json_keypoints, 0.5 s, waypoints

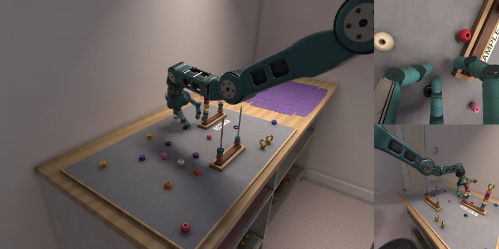R 629 -210 32, -22 -36 -91, -97 9 21, 32, tips 0 -17 153, 33 19 153, -15 9 153. Base. Camera 45 607 510, 53 -73 -44, -80 -60 2
{"arm": {"points": [655.9, -166.7, 140.6, 654.6, -212.1, 26.5, 603.6, -207.7, 37.4], "thumb": [0.0, -17.3, 152.9], "index": [33.3, 19.2, 152.9], "middle": [-15.2, 8.8, 153.2]}, "base": [0.0, 0.0, 0.000]}

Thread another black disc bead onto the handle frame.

{"arm": {"points": [663.4, -150.6, 150.9, 662.7, -195.5, 36.4, 610.5, -191.0, 47.6], "thumb": [0.0, -17.5, 152.0], "index": [33.3, 19.0, 152.9], "middle": [-15.5, 8.9, 152.3]}, "base": [0.2, 0.0, 0.000]}
